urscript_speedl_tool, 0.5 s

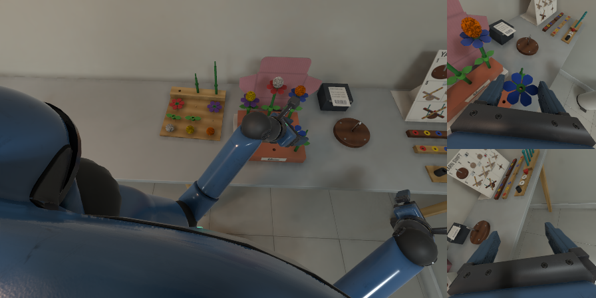R 562 642 157, 65 57 49, 39 30 -87, 94. L 235 580 393, 69 63 36, 46 0 -89, 69. Base. Camera 1604, 0 87 49, 100 0 0

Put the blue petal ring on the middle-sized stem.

speedl(in_tool([0.000, 0.000, 0.000, 0.00, 0.00, 0.00]), a=5) # right
rq_move(0) # right
speedl(in_tool([0.051, -0.001, 0.072, 0.00, 0.00, 0.00]), a=5) # left
rq_move(77) # left
set_base([0.000, 0.000, 0.000])
